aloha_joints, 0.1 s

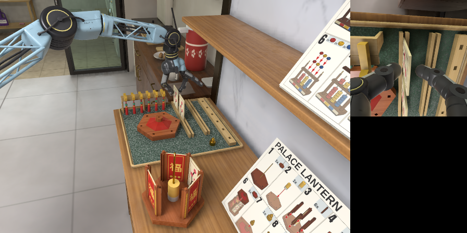R joints -18 69 -46 49 43 67 12, 1003 -1 909, 13 -6 -99, 88 -46 15, 22, tips 0 -24 176, 30 123 158, 0 22 178, -30 124 157. Torso joints 477. Base. Camera 174 -806 1533, 59 57 -57, 71 -70 3
[-0.312, 1.202, -0.806, 0.858, 0.743, 1.171, 0.206, 0.14, 0.000, -0.024, 0.176, 0.030, 0.123, 0.158, 0.000, 0.022, 0.178, -0.030, 0.124, 0.157, 0.477, 0.000, 0.000, 0.000]

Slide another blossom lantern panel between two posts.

[-0.306, 1.203, -0.799, 0.856, 0.747, 1.171, 0.201, 0.14, 0.000, -0.024, 0.176, 0.030, 0.125, 0.157, 0.000, 0.023, 0.178, -0.030, 0.124, 0.157, 0.477, 0.000, 0.000, 0.000]
